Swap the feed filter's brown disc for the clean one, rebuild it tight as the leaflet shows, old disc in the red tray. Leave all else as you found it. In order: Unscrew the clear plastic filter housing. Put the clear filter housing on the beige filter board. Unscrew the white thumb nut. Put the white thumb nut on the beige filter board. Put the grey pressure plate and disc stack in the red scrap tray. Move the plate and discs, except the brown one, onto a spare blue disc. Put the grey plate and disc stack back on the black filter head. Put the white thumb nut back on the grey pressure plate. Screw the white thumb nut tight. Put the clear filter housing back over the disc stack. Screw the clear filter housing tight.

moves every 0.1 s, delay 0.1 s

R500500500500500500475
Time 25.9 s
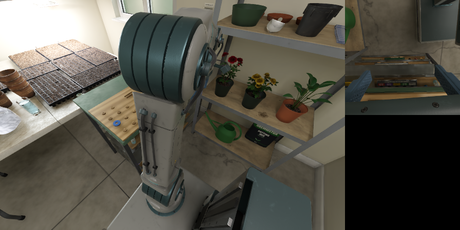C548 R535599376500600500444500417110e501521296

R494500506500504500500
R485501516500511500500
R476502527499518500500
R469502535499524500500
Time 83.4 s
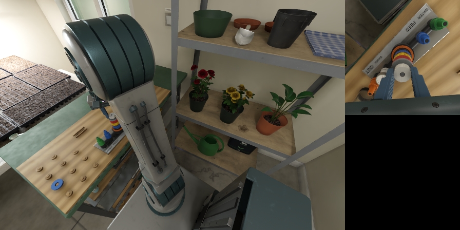C548 R428621359499600501417500445028e482522300

R502500499499447499500
R502500499499447499500
R502500499500446499500
R502500499500446499500
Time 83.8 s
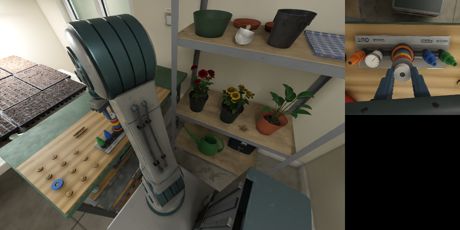C548 R428621359499600500482500402028e483522300

R502500499500447499500
R502500499500447499500
R502500500500446499500
R502500500500446499500
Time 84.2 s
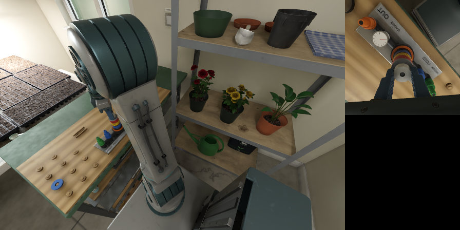C548 R428621359499600500559500419028e483522301

R502500500500447499500
R502500500500447499500
R501500500500447499500
R501500500500450499500
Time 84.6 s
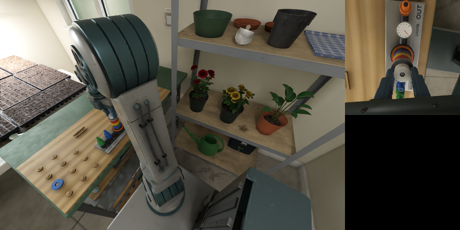C548 R428621359500600500599500486028e484522301

R501500500500468499500
hold
hold
hold
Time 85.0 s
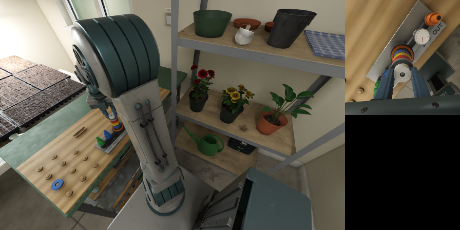C548 R428621359500600500597500524028e484522301

R501500500500500499510
R501500500500500499509
hold
hold
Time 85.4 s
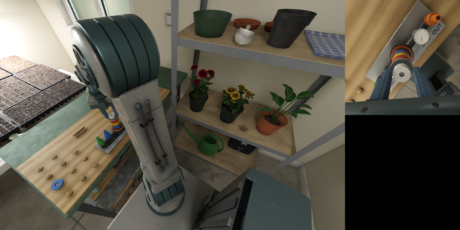C548 R429621359500600500597500524037e484522301

R499500500500512500500
R500500500501533500500
R500500500501548500500
R500499500500553500500
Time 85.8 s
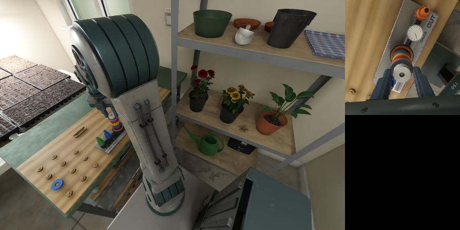C548 R429621359500600500598500482037e483522301

R500500501500554500500
R500500501501554500500
R500500500501553500500
R500500500500553500500
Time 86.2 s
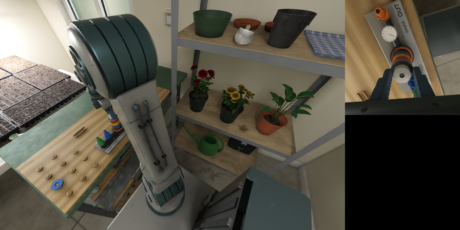C548 R428621359500600500555500417037e483522301

R500500500500554500500
R500500500500554500500
R500499500500553500500
R500500500500553500500
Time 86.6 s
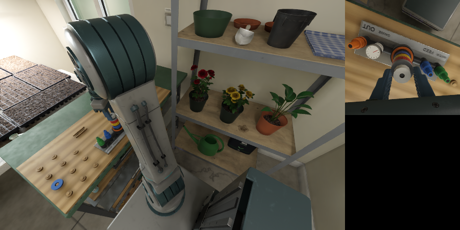C548 R428621359500600500478500403037e482522300

R500500500501553500500
R501500500501554500500
R501500500500554500500
R500500501500553500500
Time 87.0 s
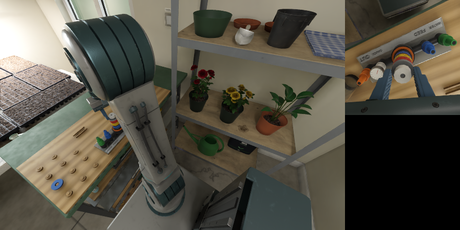C548 R429621359500600500414500449037e482522300

R499500501500553500500
R500500500500553500500
R500500500500553500500
R500500500501554500500
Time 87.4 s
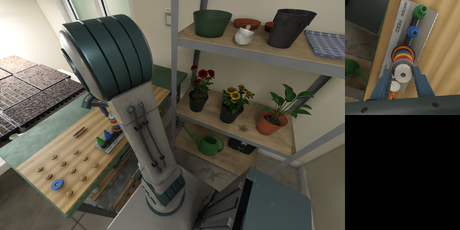C548 R429621359500600500403500526037e481523300

R500500500501554500500
R501500500500553500500
R500500500500553500500
R500500500501554500500
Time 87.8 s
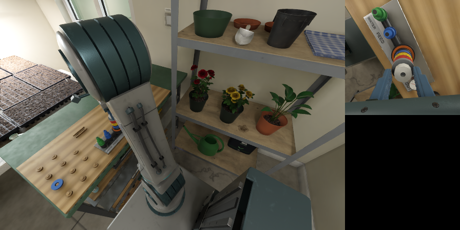C548 R429621359500600500452500588037e481523299

R500499500501554500500
R500499501500553500500
R500500501500541500500
R500500500500520500500
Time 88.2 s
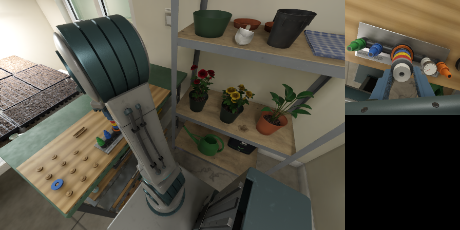C548 R429621359500600500523500597037e480523299

hold
R500500500
hold
R500500500500500500463
hold
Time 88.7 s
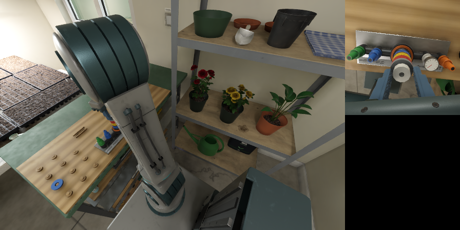C548 R429621359500600500528500596036e480523299

hold
hold
R500500501501488500500
R500500501500466500500
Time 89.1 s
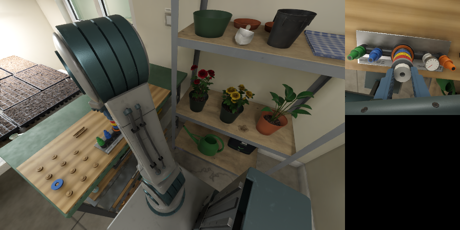C548 R429621359500600500521500598028e480523299

R500500501500451500500
R500500500500447501500
R500500500500447501500
R500500500500447500500
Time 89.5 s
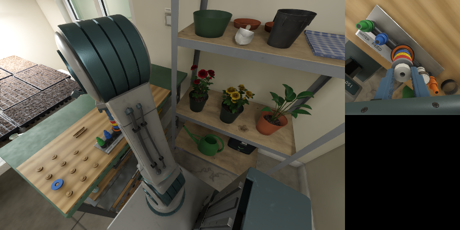C548 R429621359500600500448500585028e481522299

R500500500500446500500
R501500500500446500500
R501500499500447500500
R501500499499447500500
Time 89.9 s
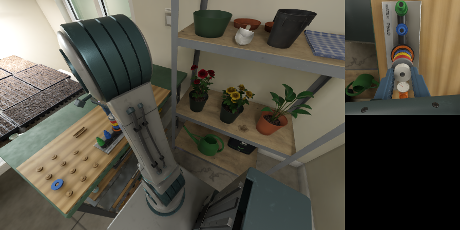C548 R429620359500600501402500522028e481522299

R501500499499446500500
R501500499500446500500
R501500499499447500500
R501500499499447499500
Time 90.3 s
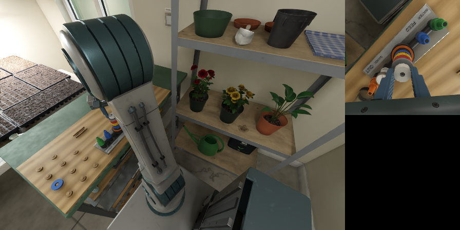C548 R428620359500600500417500445028e482522300

R502500499500446499500
R502500499499446500500
R502500499499447499500
R502500499500447499500e504500504
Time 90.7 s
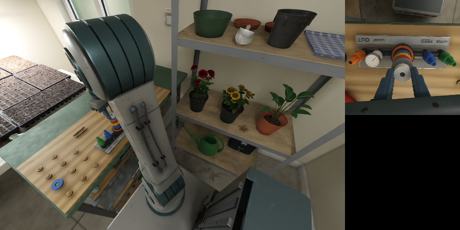C548 R428620359499600500482500402028e482522300

R502500499500447499500
R502500499500447499500
R502500499500446499500
R502500500500446499500
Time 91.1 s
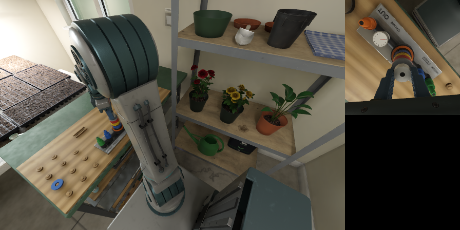C548 R428620359499600500559500419028e484522301

R502500500500447499500
R501500500500447499500
R501500500500446499500
R501501500500446500500
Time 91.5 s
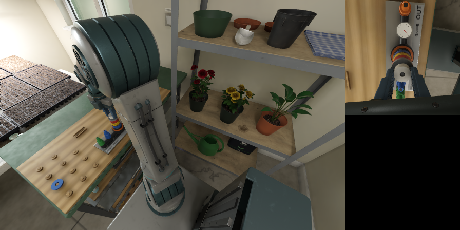C548 R428620359500600500599500486028e484522301

R501501500500459500500
R501501500500480499500
hold
hold
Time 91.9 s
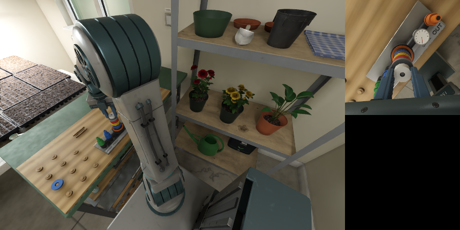C548 R428620359500600500597500524028e484522302

R500501500500500500510
R500501500500500499509
hold
hold
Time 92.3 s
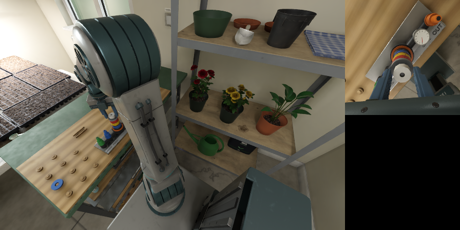C548 R428621359500600500597500524037e484523302

R500499500500504500500
R500499500500522501500
R500500500500542501500
R501500500500550500500
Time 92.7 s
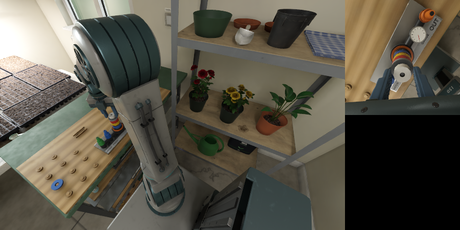C548 R428620359499600500600500492037e484522301

R500500500500552499500
R500500500501552500500
R500500500501552500500
R500500500500552500500
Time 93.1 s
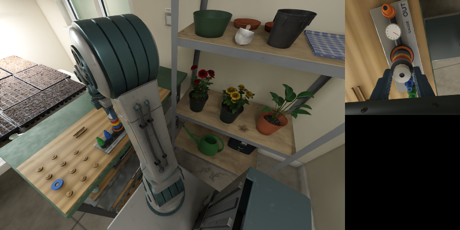C548 R428620359500600500565500424037e483522301

R500500501500552500500
R500500501500552500500
R500499500500552500500
R500500500500552500500
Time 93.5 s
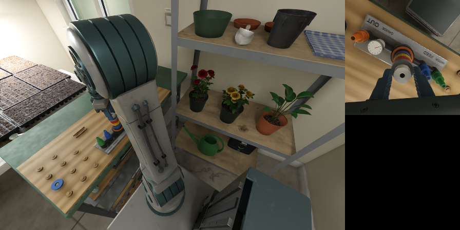C548 R428620359500600500493500400037e483522301

R500500500500552500500
R501500500500552500500
R500500500501552500500
R500500500501552500500
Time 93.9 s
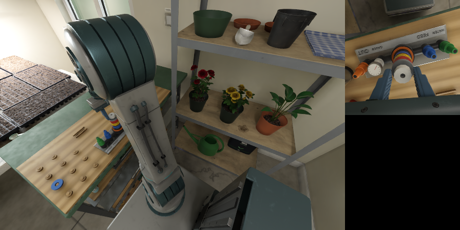C548 R428620359500600500424500435037e482522300

R500500500500552500500
R501500501500552500500
R500500501500552500500
R500500500500552500500
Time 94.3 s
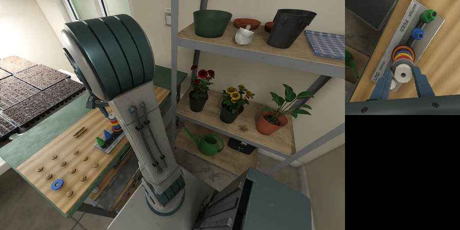C548 R429620359500600500400500507037e482522300

R500500500500552500500
R500500500500552500500
R500500500501553500500
R500500500501553500500
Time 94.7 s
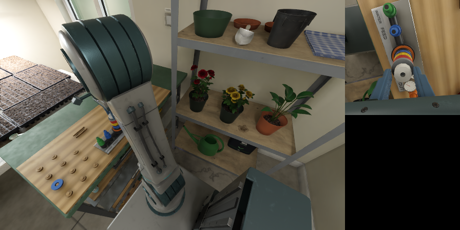C548 R429621359500600500435500576037e481522299

R500499500500548500500
R500500500500530500500
hold
hold
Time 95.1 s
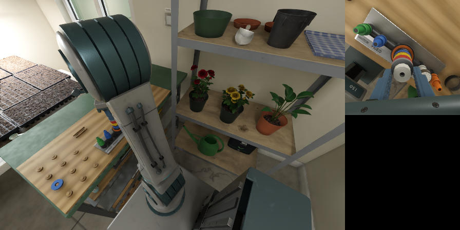C548 R429621359500600500476500597037e481523299

hold
R500499500500500500463
hold
R500500501
hold
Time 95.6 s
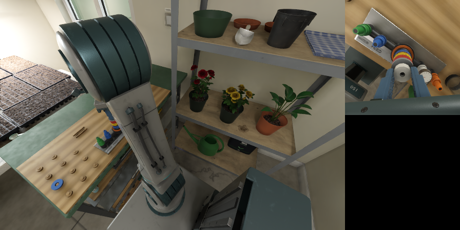C548 R429620359500600500476500597028e481522299

R500500501500488500500
R500500500500467500500
R500500500500453500500
R500500500500448500500
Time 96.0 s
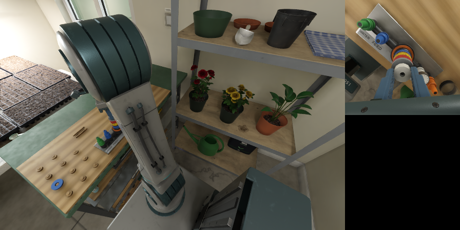C548 R429620359500600500446500584028e481522299

R500500500499448500500
R500500499499448500500
R501500499499447500500
R501500499499447500500
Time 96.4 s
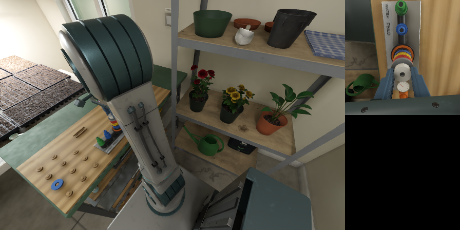C548 R428620359500600501402500522028e482522299

R501500499499448500500
R501500499499448499500
R501500499499448499500
R502500499499447499500
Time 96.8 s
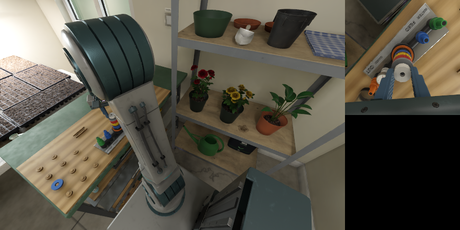C548 R428620359500600501416500446028e482522300

R502500499499447499500
R502500499500448499500
R502500499500448499500
R502500499499448499500
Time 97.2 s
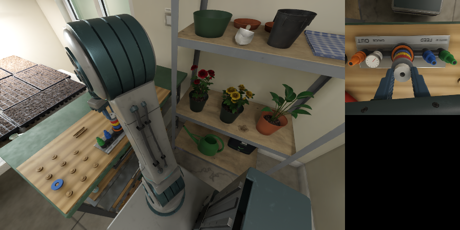C548 R428620359499600500479500402028e483522300

R502500499500448499500
R502500500500447499500
R502500500500447499500
R502500500500448499500
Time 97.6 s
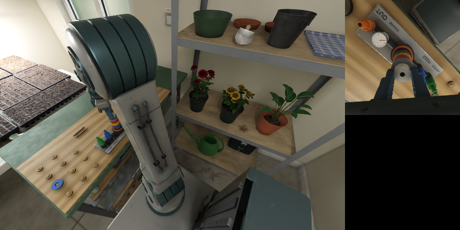C548 R428620359499600500555500416028e483522301

R502500500500448499500
R502500500500447499500
R501500500500447499500
R501500500500448499500
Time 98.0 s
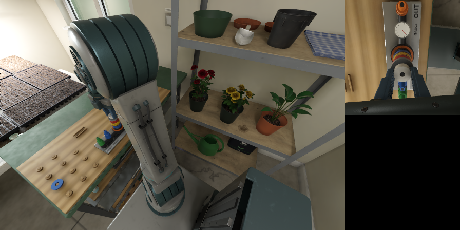C548 R428620359500600500598500480028e483522301

R501498500500460500500
R500496500500480500500
R500496500
hold
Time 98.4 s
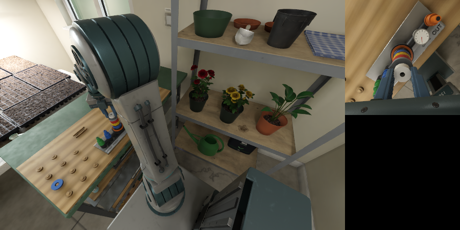C548 R428619359500600500596500527028e484522301

hold
hold
R499492501
R495485503
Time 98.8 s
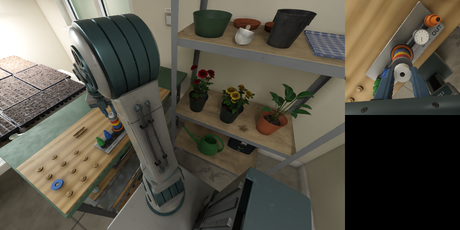C548 R428618359500600500596500527028e484522300

R485486508e497502511
R473493515500499500500
R463498522
R457502522500498500500
